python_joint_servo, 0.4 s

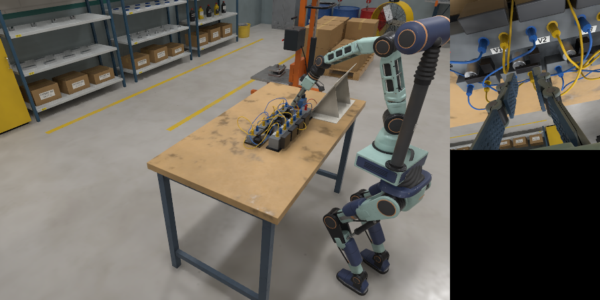R joints -34 13 -32 110 26 35 -36, 570 85 176, 43 16 -89, -36 93 0, 26. Torso joints 277. Base. Camera -559 1472 944, 67 -51 -53, -62 -79 -2
arm.servo_j([-0.589, 0.232, -0.564, 1.918, 0.458, 0.612, -0.627])
arm.gripper.move(0.026)
torso.move(0.277)
base.move(0.000, 0.000, 0.000)

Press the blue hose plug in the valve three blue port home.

arm.servo_j([-0.744, 0.121, -0.512, 2.102, 0.346, 0.488, -0.476])
